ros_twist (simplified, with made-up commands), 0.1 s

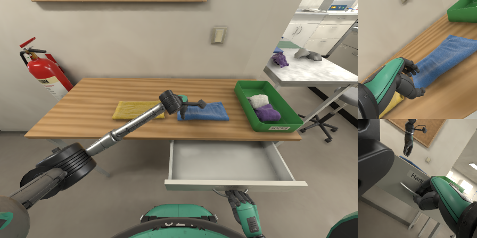R 216 -216 711, 72 17 -67, 68 6 74, 0, tips 17 47 121, 21 57 125, 4 51 123, -12 50 121, -27 59 109. L 550 -28 884, 13 -13 -98, -98 15 -15, 47, tips 15 -16 124, 21 -78 126, 4 -78 126, -13 -78 121, -28 -81 109. Base. Head 0 43. Camera 129 -1 1316, 66 0 -75, 0 -100 0

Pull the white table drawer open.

right_twist: {linear: {x: -0.023, y: 0.001, z: 0.000}, angular: {x: 0.00, y: 0.00, z: 0.00}}
right_gripper: {position: 0.000}
right_thumb: {thumb_x: 0.000, thumb_y: 0.000, thumb_z: 0.000}
right_index: {index_x: 0.000, index_y: 0.000, index_z: 0.000}
right_middle: {middle_x: 0.000, middle_y: 0.000, middle_z: 0.000}
right_ring: {ring_x: 0.000, ring_y: 0.000, ring_z: 0.000}
right_little: {little_x: 0.000, little_y: 0.000, little_z: 0.000}
left_twist: {linear: {x: 0.000, y: 0.000, z: 0.000}, angular: {x: 0.00, y: 0.00, z: 0.00}}
left_gripper: {position: 0.047}
left_thumb: {thumb_x: 0.000, thumb_y: 0.000, thumb_z: 0.000}
left_index: {index_x: 0.000, index_y: 0.000, index_z: 0.000}
left_middle: {middle_x: 0.000, middle_y: 0.000, middle_z: 0.000}
left_ring: {ring_x: 0.000, ring_y: 0.000, ring_z: 0.000}
left_little: {little_x: 0.000, little_y: 0.000, little_z: 0.000}
cmd_vel: {linear: {x: 0.000, y: 0.000}, angular: {z: 0.00}}
head: {pan: 0.00, tilt: 0.00}
